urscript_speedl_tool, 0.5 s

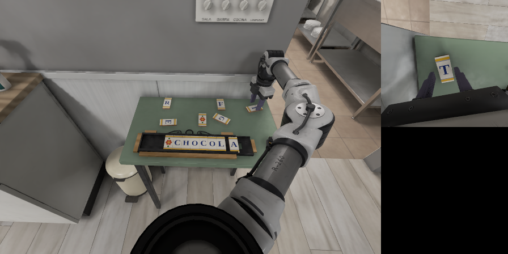R 306 562 612, 0 100 1, 26 1 -96, 46. Camera 594, 0 77 64, 100 0 0

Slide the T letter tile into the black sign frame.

speedl(in_tool([-0.001, 0.001, 0.027, 0.00, 0.00, 0.00]), a=5)
rq_move(149)
